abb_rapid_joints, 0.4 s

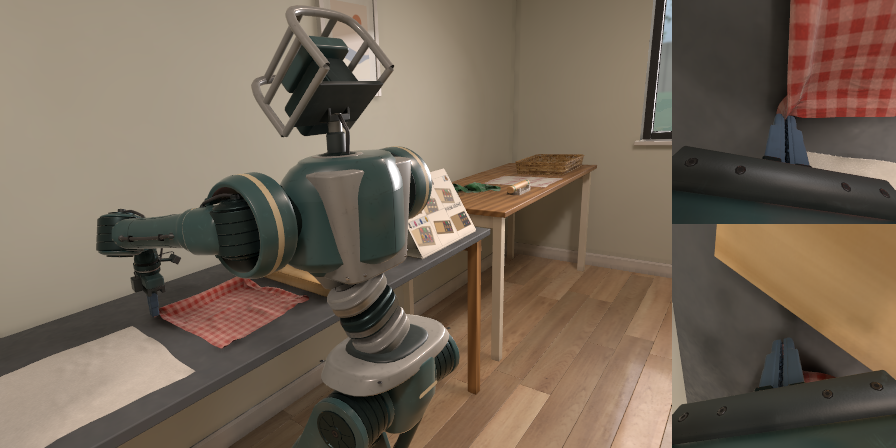R joints 76 33 -91 72 -100 52 88, 621 -154 840, 35 27 -90, -66 -61 -44, 2. L joints 85 21 -108 54 -85 67 116, 615 182 831, 9 0 -100, -99 13 -9, 2. Torso joints 383. Base. Camera -569 630 1336, 68 -69 -25, -73 -68 -8
T_ROB_R: MoveAbsJ [75.7,33.5,-90.7,72.3,-100.0,52.1,87.7], vmax, fine, tool0;
T_ROB_R: g_MoveTo 2.0;
T_ROB_L: MoveAbsJ [85.5,20.6,-107.8,54.2,-85.1,67.5,116.4], vmax, fine, tool0;
T_ROB_L: g_MoveTo 1.8;
Set_torso [382.9];
Set_base [0.0,0.0,0.0];

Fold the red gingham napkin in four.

T_ROB_R: MoveAbsJ [76.8,27.5,-92.0,64.2,-103.7,52.3,88.1], vmax, fine, tool0;
T_ROB_R: g_MoveTo 5.2;
T_ROB_L: MoveAbsJ [84.9,20.7,-109.0,54.8,-90.4,59.8,119.5], vmax, fine, tool0;
T_ROB_L: g_MoveTo 0.0;
